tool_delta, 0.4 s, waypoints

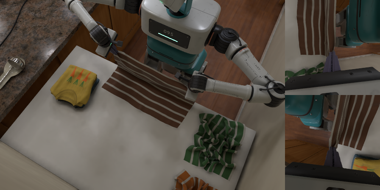R -152 1138 810, 17 94 30, -45 35 -82, 2. L 234 1145 588, 6 93 37, 33 -36 87, 2. Base. Camera 2121, 0 90 44, 100 0 0

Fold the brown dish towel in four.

R499528525500500500503 L502472520500500500498 B500500500
